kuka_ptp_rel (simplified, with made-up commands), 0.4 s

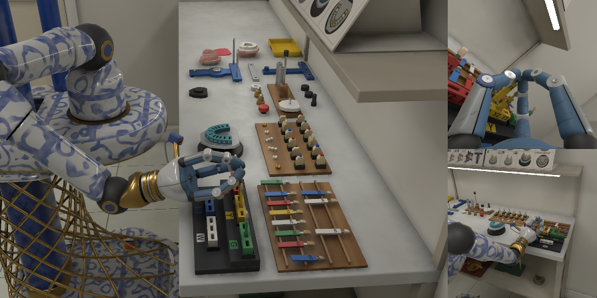R joints 120 77 47 117 88 64 -119, 370 -406 120, 92 -18 34, -31 -87 38, 4, tips 0 -11 146, 7 4 145, -9 6 147. Torso joints 454. Base. Camera 285 -1126 596, 8 85 -52, 100 -8 0

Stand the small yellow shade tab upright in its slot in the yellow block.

PTP_REL {A1 -0.24, A2 -0.43, A3 -0.54, A4 -0.44, A5 -0.24, A6 -0.50, A7 2.53}
GRIP(0.0)
